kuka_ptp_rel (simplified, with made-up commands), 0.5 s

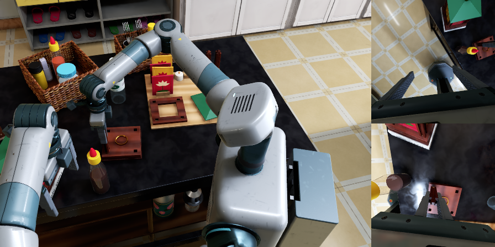R joints 101 50 -105 112 -86 82 45, 562 -279 126, 0 -1 -100, 26 -97 1, 23. L joints 120 28 -90 104 -61 97 -102, 513 96 379, 0 0 -100, 0 -100 0, 128. Torso joints 778. Base. Camera 152 528 1188, 8 -66 -75, -99 -17 4

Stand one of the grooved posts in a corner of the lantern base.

R: PTP_REL {A1 -1.15, A2 -0.32, A3 -0.69, A4 -0.50, A5 -1.04, A6 -1.19, A7 -0.06}
R: GRIP(0.2)
L: PTP_REL {A1 -0.14, A2 -0.15, A3 -0.08, A4 -0.49, A5 -0.09, A6 0.10, A7 -0.34}
